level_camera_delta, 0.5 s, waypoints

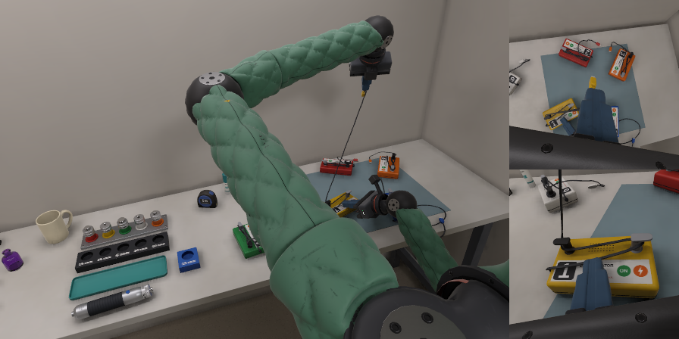R 259 801 983, -63 44 64, 71 -1 71, 0. L 315 406 1073, 8 86 51, 99 -2 -12, 0. Camera 845, -4 54 84, 100 8 0

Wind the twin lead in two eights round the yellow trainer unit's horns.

R500508500498500498501 L609545454499502498500
